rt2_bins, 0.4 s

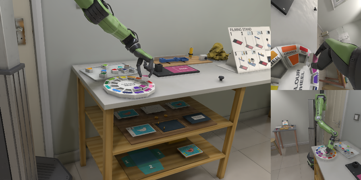R 240 -619 74, -45 -4 -89, 8 -100 1, 18, tips 15 24 124, 16 68 125, 6 45 62, -10 43 56. Base. Camera -992 -649 488, 92 6 -38, 9 -99 6

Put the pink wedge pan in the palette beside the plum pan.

0 117 126 126 124 129 119 247 129 128 128 128 128 128 128 128 128 128 128 128 128 128 128
